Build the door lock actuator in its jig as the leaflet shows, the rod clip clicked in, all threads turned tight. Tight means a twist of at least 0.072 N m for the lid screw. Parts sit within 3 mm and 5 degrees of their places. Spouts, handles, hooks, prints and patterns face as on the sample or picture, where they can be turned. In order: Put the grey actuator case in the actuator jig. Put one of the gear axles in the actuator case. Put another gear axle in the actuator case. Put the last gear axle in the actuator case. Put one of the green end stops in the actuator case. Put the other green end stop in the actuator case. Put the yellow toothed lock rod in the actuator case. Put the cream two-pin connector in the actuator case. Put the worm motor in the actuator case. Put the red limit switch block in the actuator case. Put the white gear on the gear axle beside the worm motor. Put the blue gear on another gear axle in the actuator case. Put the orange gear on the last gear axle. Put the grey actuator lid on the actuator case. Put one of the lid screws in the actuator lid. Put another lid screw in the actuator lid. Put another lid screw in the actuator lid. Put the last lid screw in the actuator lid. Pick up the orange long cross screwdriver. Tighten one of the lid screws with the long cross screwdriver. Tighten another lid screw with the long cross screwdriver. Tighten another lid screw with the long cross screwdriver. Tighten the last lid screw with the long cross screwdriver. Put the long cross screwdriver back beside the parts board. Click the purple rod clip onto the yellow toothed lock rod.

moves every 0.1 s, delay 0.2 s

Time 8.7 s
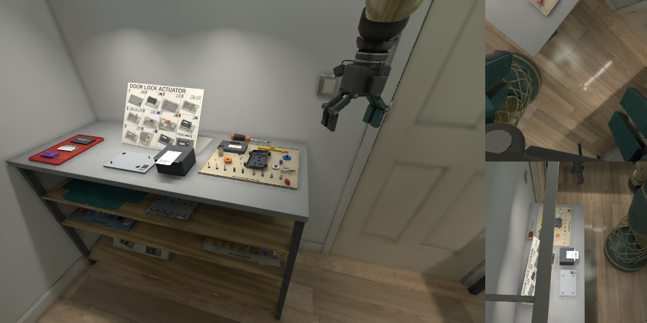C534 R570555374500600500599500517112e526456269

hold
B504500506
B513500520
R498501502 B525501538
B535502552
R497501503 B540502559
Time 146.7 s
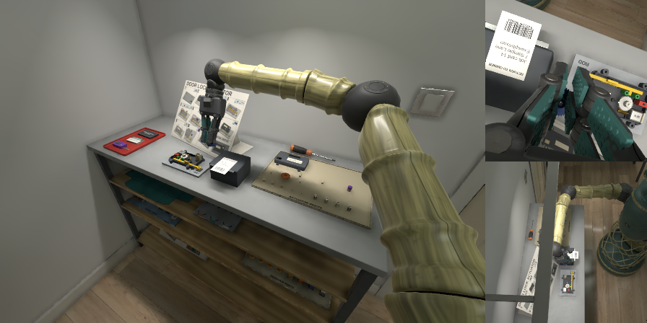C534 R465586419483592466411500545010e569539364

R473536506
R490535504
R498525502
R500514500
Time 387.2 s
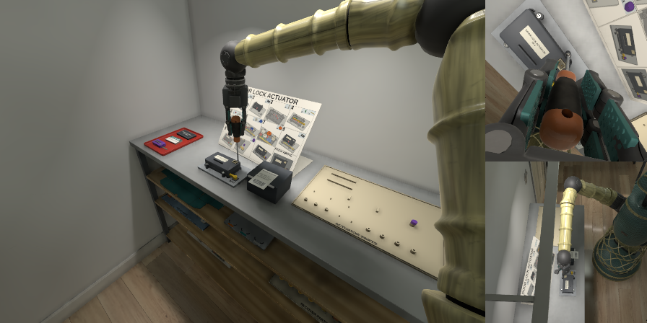C534 R494577419500600499599500489030e579495337

hold
R500504502500517500500
R500504504500534500500
R499504504500545500500e480487492
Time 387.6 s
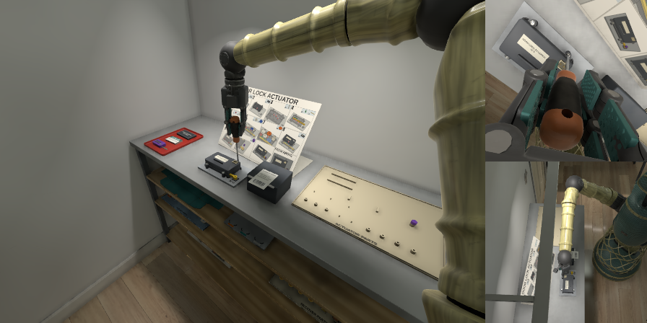C534 R494577419500600500597500476030e577493336

R499504504501552499500e477485489
R500504503501555499500e474483487
R500505503501553499500e472483486
R500505502501544499500e474486488
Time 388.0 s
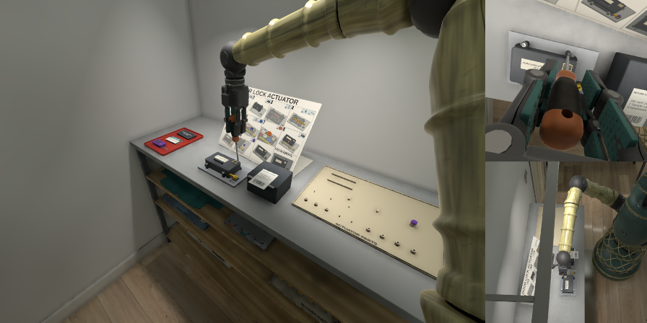C534 R493577420499600499566500425030e570488332

R499505502501533499500e479491492
R499505502501518499500
R500505501500507499500
hold
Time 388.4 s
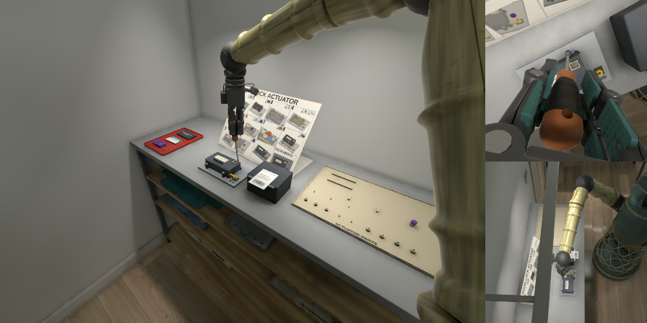C534 R493577421499600500508500400030e561483328

hold
R501504500501510499500
R501504500501518499500
R500504500500519499500
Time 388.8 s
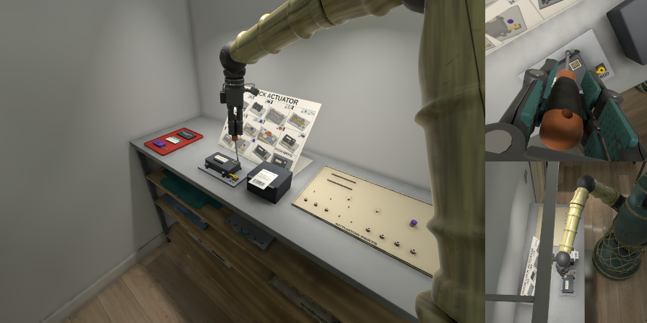C534 R493577421499600500503500400030e560482327

R499505501500516499500
R499505501500511499500
hold
hold
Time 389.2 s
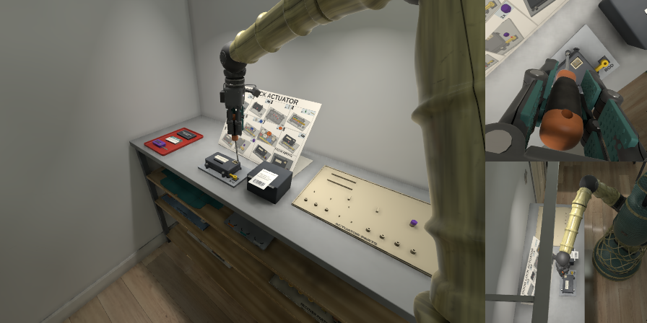C534 R493577421499600500480500402030e555480325

hold
R502504500500515500500e495498498
R503504500500529500500e487495494
R502504501500531499500e481495493
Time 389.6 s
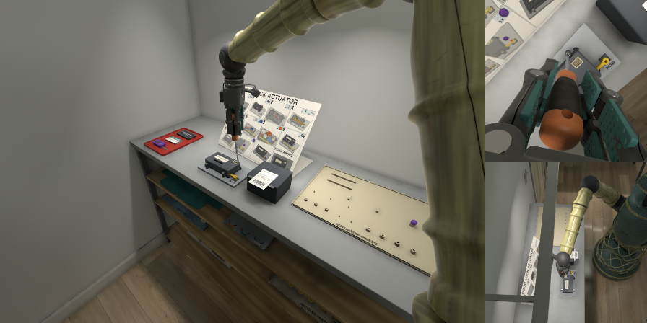C534 R493577421500600500477500403030e554480325

R500505502500526499500
R499505501500516499500
R499505501500507499500
hold
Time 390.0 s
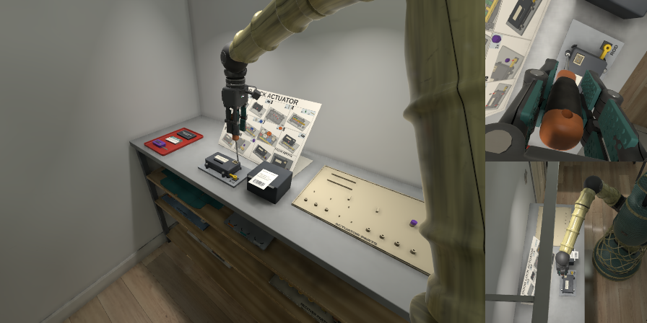C534 R494577422499600500442500419030e549478322

hold
R500503500500498500500
R499500499500494500500
R499496499500495500500
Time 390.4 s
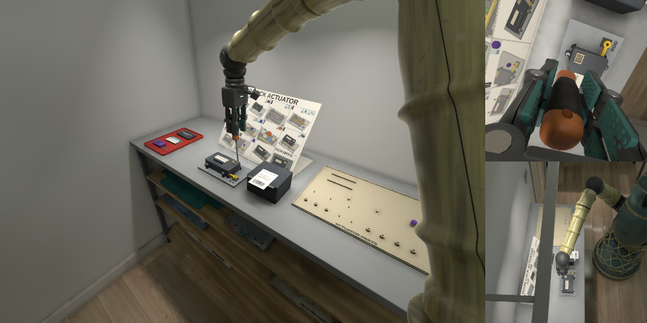C534 R494577422500600500438500421030e547478322

R500489499
R500474499e504495494
R502461498e506491489
R513454490e513485480
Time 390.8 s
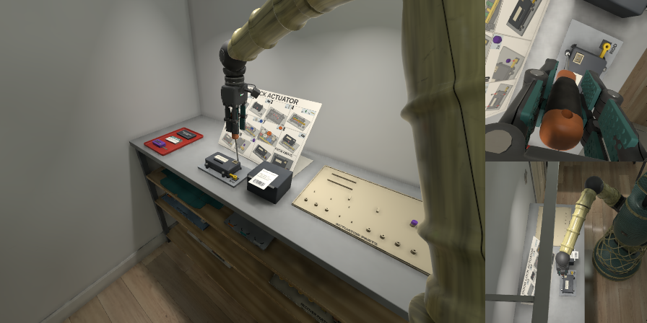C534 R494575421500600500444500417030e548477321

R525456479e522480472
R538471469e532479466
R546488463e538480463
R548498461e540483463
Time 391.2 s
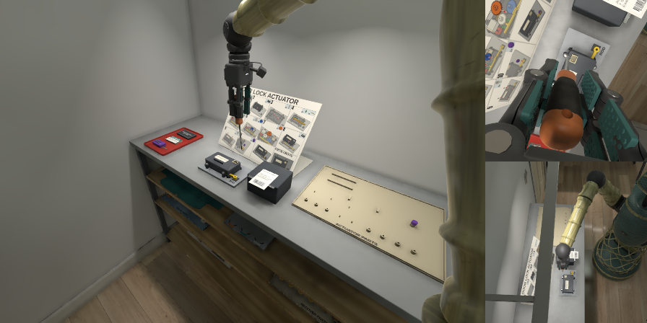C534 R499558417500600500444500417030e554472313

R549500460e540485462
R549500460e539488462
R547500462e537491463
R538501469e530495470
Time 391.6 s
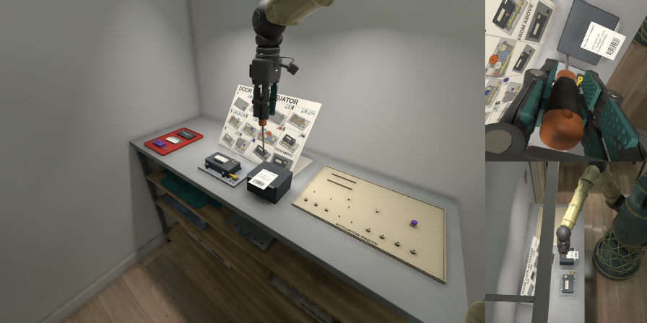C534 R519555401499600500444500417030e571464296

R528501477e520497478
R523500482499500498500e516498482
R522500482499501498500e534507490
R522500482499501499500e558520499
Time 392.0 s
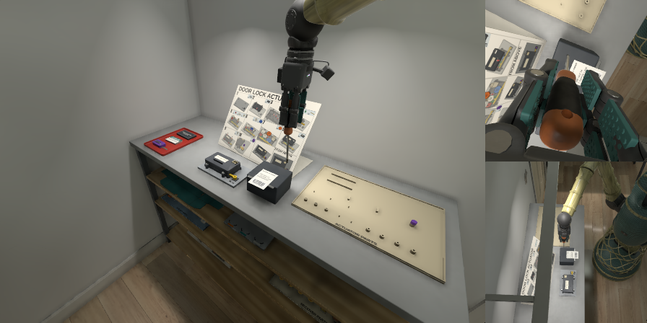C534 R536555387499600500444500417030e584461282

R523501483498500499500e566528505
R522501485498500498500e561531506
R520500484498501498500e555532505
R525500481498501497500e555536504
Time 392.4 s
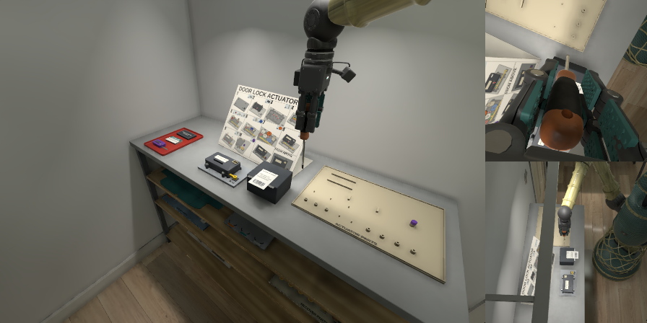C534 R546555379501600499443500418030e605467280

R533501478497501497500e560543503
R540503477496502496500e559549502
R545504477495502495500e555552501
R548504481495501494500e547550500
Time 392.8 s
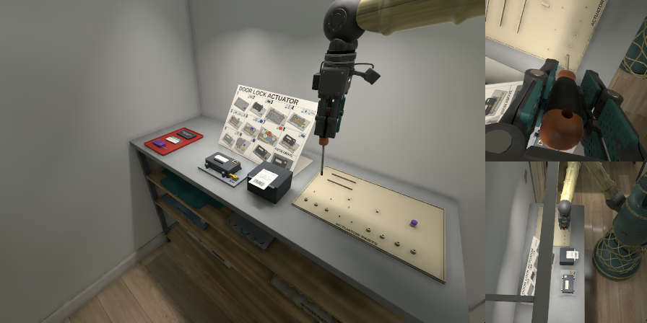C534 R557555371505600496442500419030e631483281

R551505488494501494500e539546500
R552507496494502493500e531540500
R553509507495502493500e521530501
R550511519495502493500e509516504
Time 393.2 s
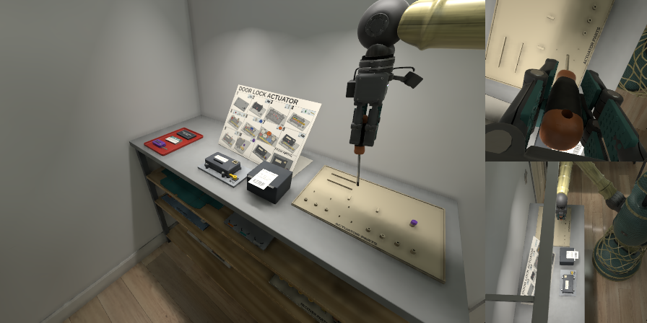C534 R578557363512599490440499420030e652505280

R546512532496502493500e498504512
R542513542496502493500e490497520
R538512548496501494500e484493526
R536514550497501495500e482494530
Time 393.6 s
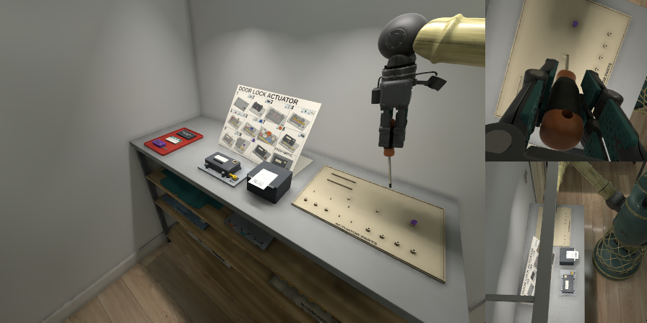C534 R600562370520596482437499422030e658515282

R535518550498500495500e480493530
R532525545499500496500e480494529
R527534536500500497500e488503525
R519538524e497511518
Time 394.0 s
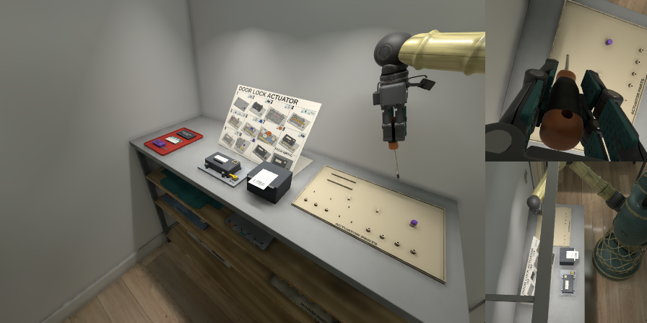C534 R617568391526594476436498424030e651513294

R511535513e500511512
R504527506e501509507
R500516502e501505504
R498509500e501503502
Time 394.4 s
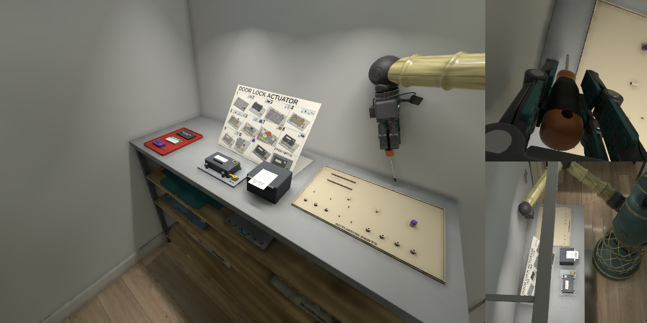C534 R626584402528593475435499424030e648516303

R498505500e500502502
R499505500
hold
hold
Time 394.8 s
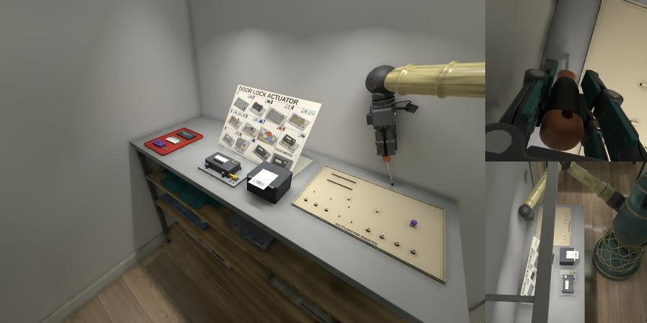C534 R626589403529593476435500424030e648517304

hold
R495507503
R488510508
R482514513
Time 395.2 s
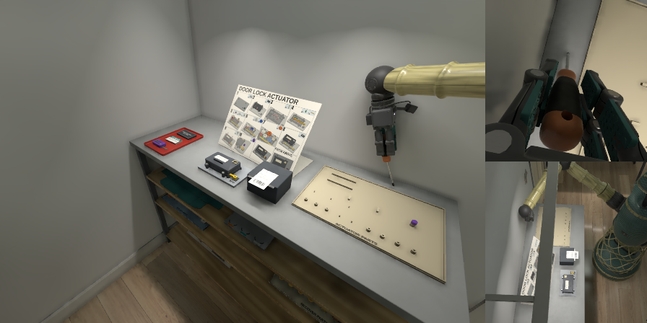C534 R626589403529593476435500424030e648517304

R479518515
R480522516e487504521
R482525514e490508520
R485528512e492509517
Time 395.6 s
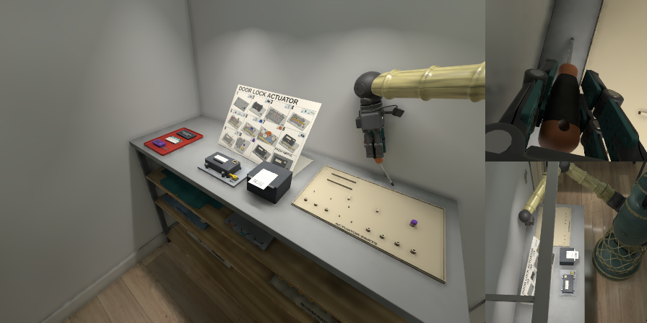C534 R619595408529592475435500424030e643516311

R487529510e492509516
R490529508e494510514
R492528506e496510512
R495522504e499508508
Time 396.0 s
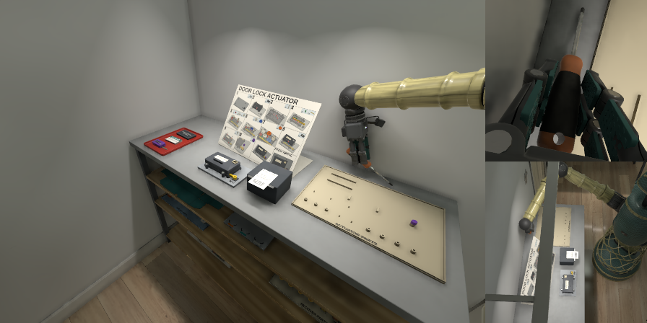C534 R613607413529592475435500424031e638519320

R497514502e501506504
R498506500
hold
hold
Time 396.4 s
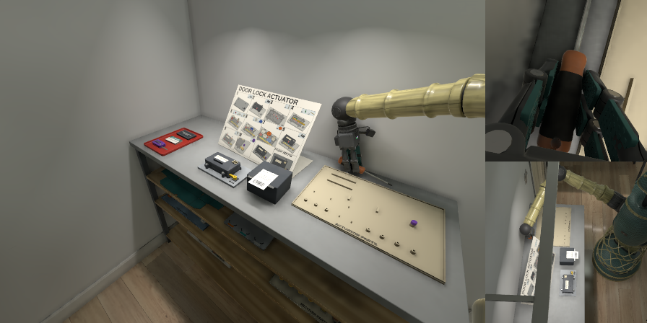C534 R611616415529592475435500424031e636523324

hold
R500500500500500501511
hold
hold
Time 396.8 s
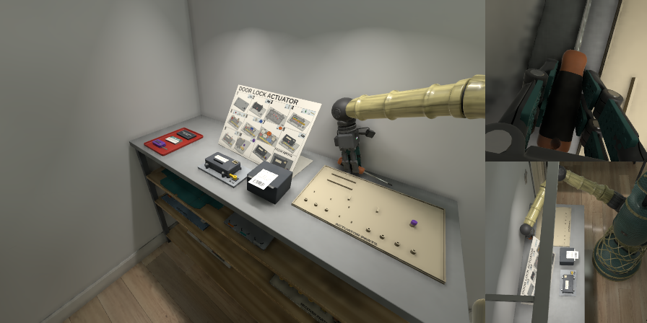C534 R610617415529592475436500423030e636523324

hold
R499494500
R499485500
R499473499
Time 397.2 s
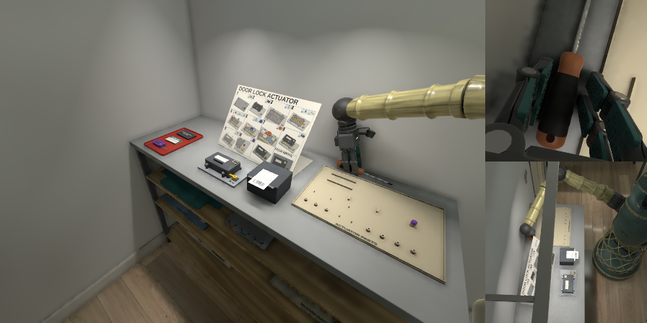C534 R610617415528593475436499423041e636523324

R499465499e500489492
R504466489e509491483
R514475470e524495468
R519483458498490503500e536503459
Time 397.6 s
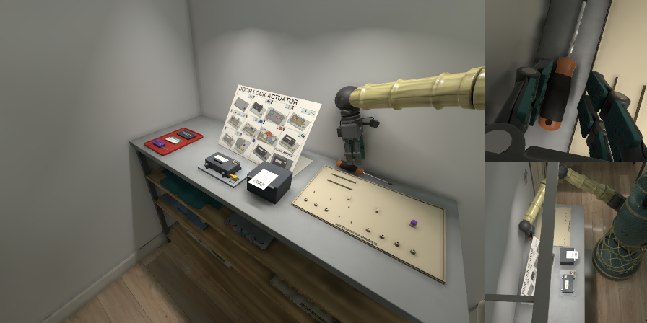C534 R611605415528593476436500423041e636519321

R516489460494474510500e539514460
R510493467491463514500e537521464
R506496473491459514500e532525470
R503497475492457514485e529527474
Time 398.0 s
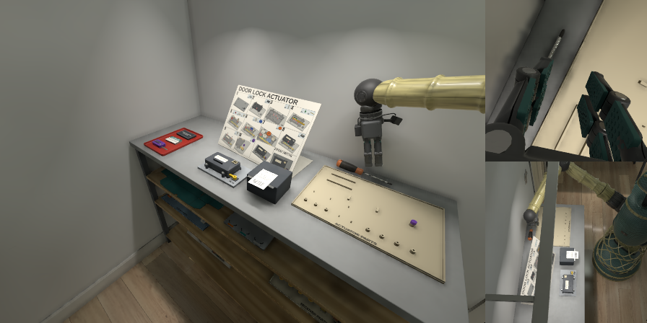C534 R617598399525594478457491410041e650521306

R502498476493457514500e526529476
R501498477493458513500e524530477
R500499478494457513500e521531479
R499500479495457512500e520533480
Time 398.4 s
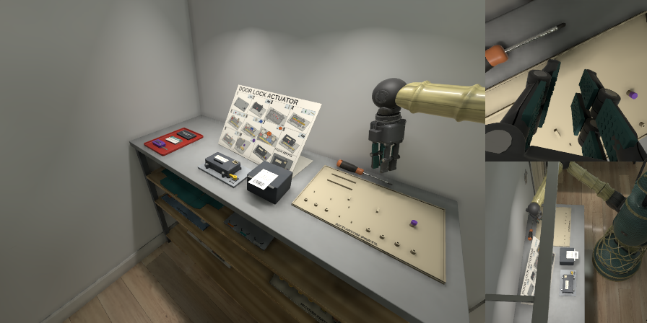C534 R619597388518597483523479405026e663532293

R499500480497457512500
R500499480497457512500
R499500481498456511500e515543485
R499499481499456510500e514550487
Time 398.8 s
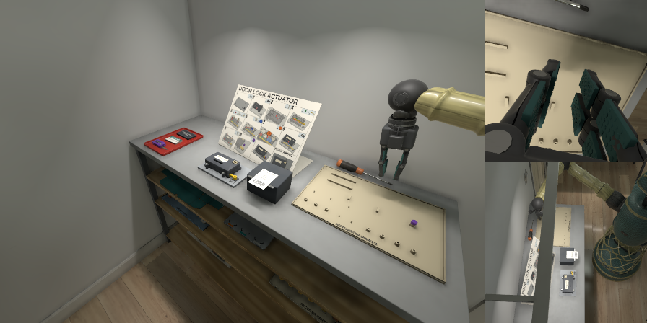C534 R619597379510599487579484440026e672547284

R500500480500456510500e511547487
R500499480501456510500e509539485
R499499480502456509500
R499499479503456508500
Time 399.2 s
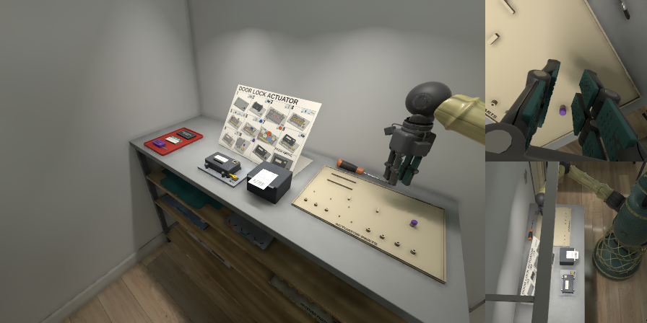C534 R619596371501600491600499501026e677567277

R498499478504455508500
R499499478504456508500
R500500477505456507500
R500502475506456507500
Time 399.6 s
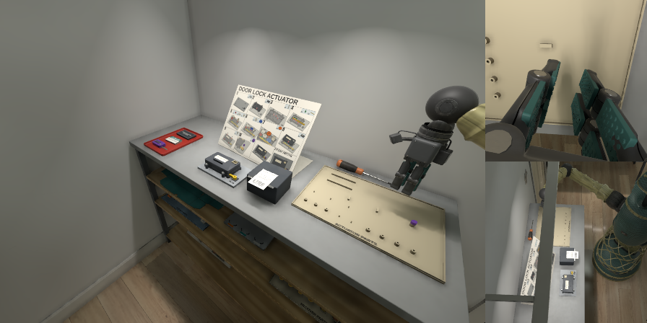C534 R619596362494600495577508563026e680582270

R499505473507456506500
R499511474507461505500e498536480
R499520479506471504500e499527475
R499523486503482503500e500515477
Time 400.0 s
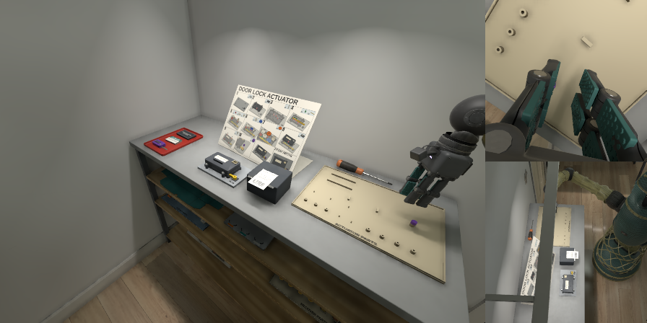C534 R619598351486599499522504597026e680599263

R500519492e501506482
R500511497
R499504499
hold
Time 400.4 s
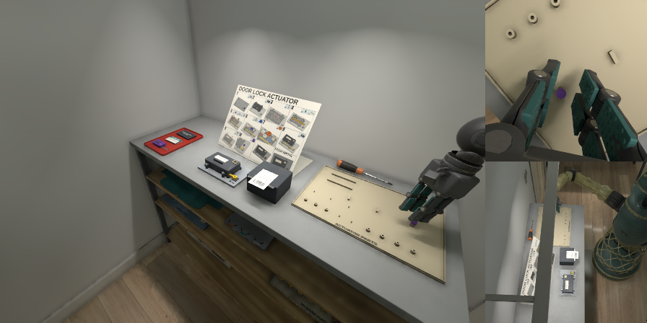C534 R619606345482598500500500600026e680607253

hold
hold
R500508501e501498495
R500515501e501496492
R500516501e501499491
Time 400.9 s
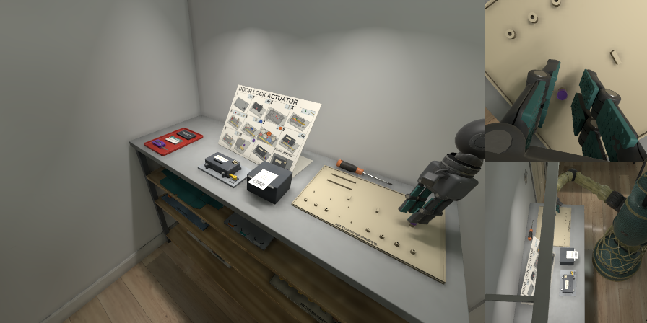C534 R619607345482598500500500600026e680607252

R500512500
R499507500
R499502500501500499474
hold
